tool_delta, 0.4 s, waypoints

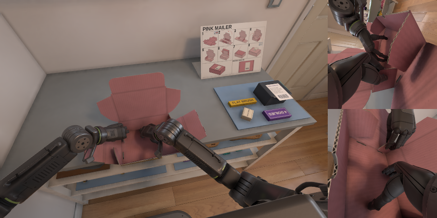R -60 609 323, 5 99 14, -87 -3 49, 81, tips 13 -11 102, 17 84 106, 3 89 105, -11 90 102, -23 88 86. L -179 570 325, -4 86 52, -98 6 -18, 0, tips 11 -33 104, 17 -44 106, 3 -43 105, -11 -41 102, -24 -40 92. Base. Head -11 50. Camera 622, 0 77 64, 100 0 0

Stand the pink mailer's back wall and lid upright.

R494496480503500500490t501512503i502491501m500495500r500495500l500497502 L502500501501501500500t506480491i500512494m500502499r500504498l500500500 B500500500 E503500
